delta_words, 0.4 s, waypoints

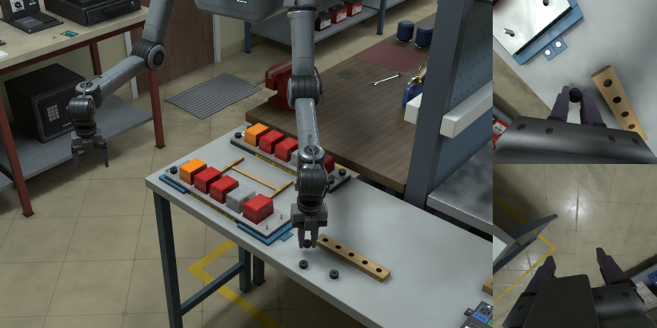R -521 1091 1610, 0 100 0, -97 0 -26, 80. L 159 1114 1246, 0 100 0, 100 0 5, 24. Base. Camera 1154, -1 56 83, 100 1 0

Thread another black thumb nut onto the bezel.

R left 1 away 1 L left 57 up 44 away 63 ccw 3 close 5 B500500500
